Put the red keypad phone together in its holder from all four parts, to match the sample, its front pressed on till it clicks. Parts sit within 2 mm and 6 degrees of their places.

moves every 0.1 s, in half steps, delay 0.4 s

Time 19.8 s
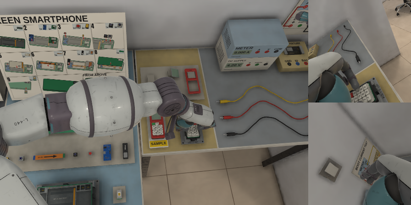C564 R608608367456534583589527537119t521486652i530630654m506630655e705601263 L546706330499600502400499490016t525468634i526418636m509444579e417625291

Lt500503500i499496500m500500507
Lm500500507
Lm500500507
Lm500501506
Lm500501505
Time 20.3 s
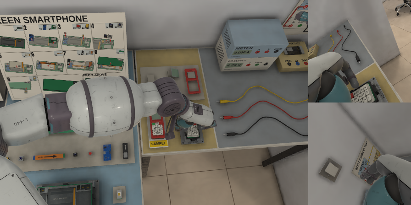C564 R608608367456534583589527537119t521486652i530630654m506630655e705601263 L546706330499600502400499490021t525471634i526414635m509445583e417625291

hold
hold
L500496500i500499500
L499490502500498500500
L498480508502490501500e501472494
L498474517504482505500e510450494
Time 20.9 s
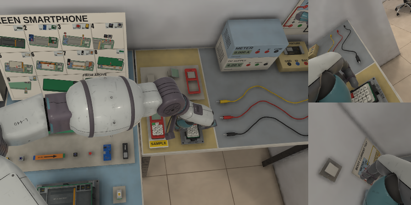C564 R608608367456534583589527537119t521486652i530630654m506630655e705601263 L546706330499600502400499490022t525472634i525413636m509446593e417625291

L497474528505472507500
L497482537507466508500
L495484547507464508500
L493492553509462509500
L491496556509462509500e533458511
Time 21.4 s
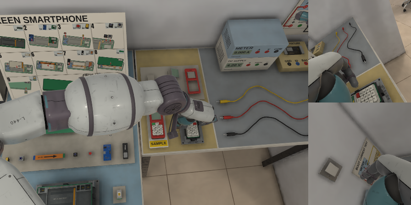C564 R608608367456534583589527537119t521486652i530630654m506630655e705601263 L545702332497600503402498482023t525472634i525412636m509446593e418620290

L492498554509462509500e534464513
L494498555509462509500e536472517
L494502555509462509500e537480520
L494502555509464509500e541482521
L492500554509464509500e542486522
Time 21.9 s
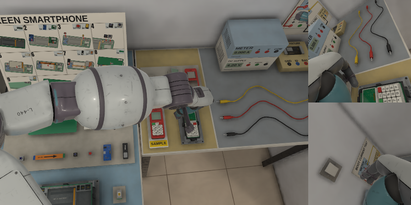C564 R608608367456534583589527537119t521486652i530630654m506630655e705601263 L543699345488599506414492450023t525472634i525412636m509446593e424608291

L492502554509462509500e546486524
L491504556508462511500
L494504555510462512500
L494508555511462510500
L494508555509462509500e558496528
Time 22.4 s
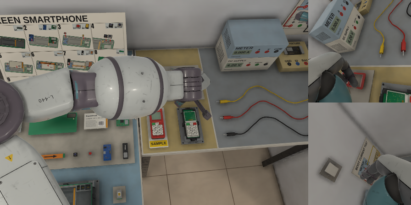C564 R608608367456534583589527537119t521486652i530630654m506630655e705601263 L541699359479598506435491424023t525472634i525412636m509446593e434602296

L493510557508464511500e562494528
L493508557508464511500e558508531
L494510555508462511500e540544537
L494510551508462511500e532572542
L495510545508464511500e535562536
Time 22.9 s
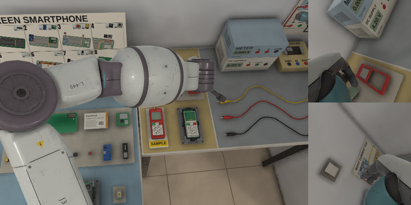C564 R608608367456534583589527537119t521486652i530630654m506630655e705601263 L538700373470595503465492407023t525472634i525412636m509446593e446601303

L497508532507470508500e541532526
L499506520505476507500e539508516
L500502509504486505500
hold
hold
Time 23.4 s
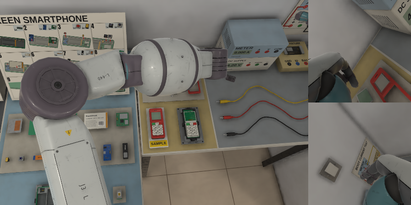C564 R608608367456535583589527537119t521486652i530630654m506630655e705601263 L536702386462592497498496400023t525472634i525412636m509446593e457611312

hold
hold
L493514501
L487528500
L484534501
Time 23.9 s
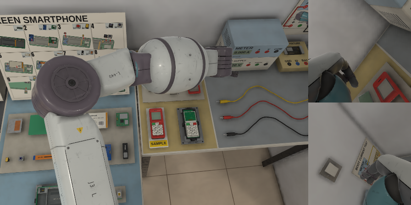C564 R608608367456534583589527537119t521486652i530630654m506630655e705601263 L536702388460592496506499400023t525472634i525412636m509446593e462612314

L487528500
L491520500
L496514500
hold
L500502500
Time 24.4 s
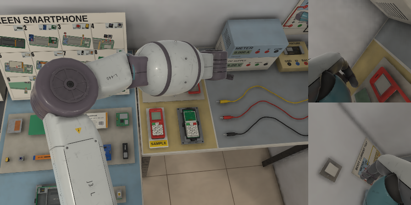C564 R608608367456534583589527537119t521486652i530630654m506630655e705601263 L534707388460592496506499400023t525472634i525412636m509446593e461614314

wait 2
Lt499496500i500504500
Lt500494500i501505500
Li501505500
Li501505500
Lt500501499i500503499
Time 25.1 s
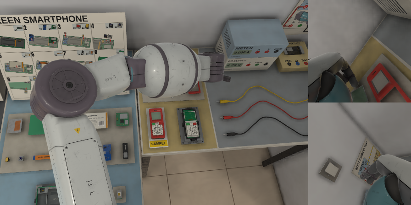C564 R608608367456534583589527537119t521486652i530630654m506630655e705601263 L533710388460592496506499400023t525472634i525412636m509446593e460616314

Lt500496497i501507497m500500497
Lt501491496i502510495m500501496
Lt501489496
L500496500t501488496i502512496m500500496
L500492500t501491497i501509497m500500496
L500484500t500494498i500506498m500500496e500484496
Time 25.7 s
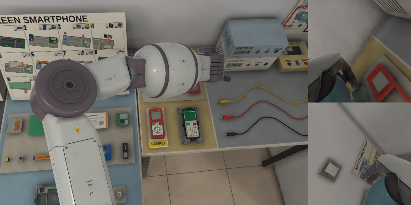C564 R608608367456534583589527537119t521486652i530630654m506630655e705601263 L533710388460592496506499400018t524469634i526417635m509446592e460616314

L500476500t500497499i500504499m500500496
L500470496501506498500i500503499m500499498
L501468489499514497500m500499501
L503468481497524494500
L506474471495532493500m500500503
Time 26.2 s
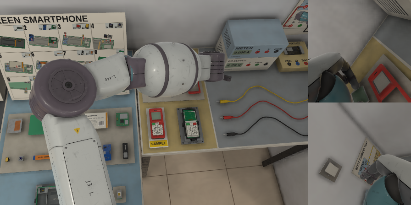C564 R608608367456534583589527537119t521486652i530630654m506630655e705601263 L533708388460592496506499400015t525468634i526418635m509446586e460615314

L508482463496536491500e445486471
L509486457494538490500
L510492455494538490500
L510496455494538490500
L508502455494538490500e444512473
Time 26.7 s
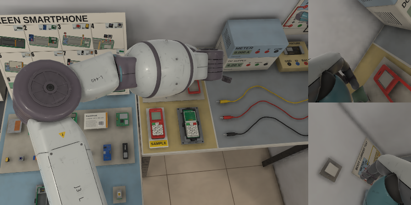C564 R608608367455534583589527537119t521486652i530630654m506630655e705601263 L534701384463593501491497400016t525468634i526418636m509446586e452611310

L508502455494538490500e447510472
L510502455494540490500e451508472
L510500455492540489500
L510500455492538489500
L510504455494538490500
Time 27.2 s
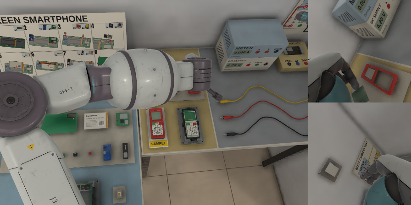C564 R608608367455534583589527537119t521486652i530630654m506630655e705601263 L537699374471595509458496409016t525468634i526418636m509446587e438611303

L509506457494538490500
L509506457494538490500e468514479
L509508457492538489500
L510510455492538489500
L509510457494538490500
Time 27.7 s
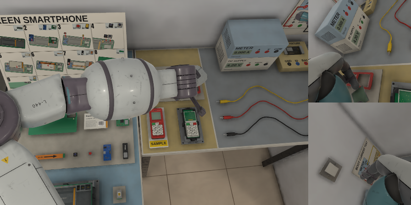C564 R608608367455534583589527537119t521486652i530630654m506630655e705601263 L540699362482598513429496429016t525468634i526418636m509446587e427614296

L511514458494540490500
L510512460494540490500e479544493
L508512463492538489500e480546494
L506508471494536490500
L504508480495530493500
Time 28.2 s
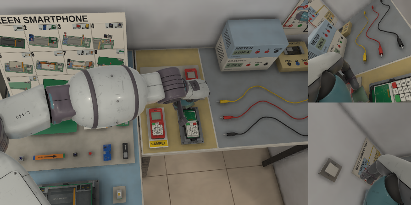C564 R608608367455534583589527537119t521486652i530630654m506630655e705602263 L543701351494599512410500457016t525468634i526418636m509446587e420619292

L504508488496520495500
hold
hold
L500498500498500499500
hold
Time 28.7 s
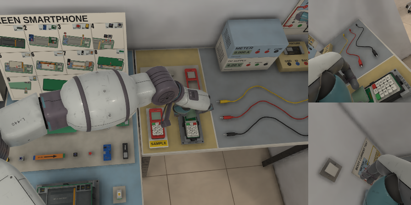C564 R608608367456534583589527537119t521486652i530630654m506630655e705600263 L545703343505599509401506488016t525468634i526418636m509446587e415631291

L498500499
L501504498500504500500
L501506498503510499500
L503508499505512498500
L500508500
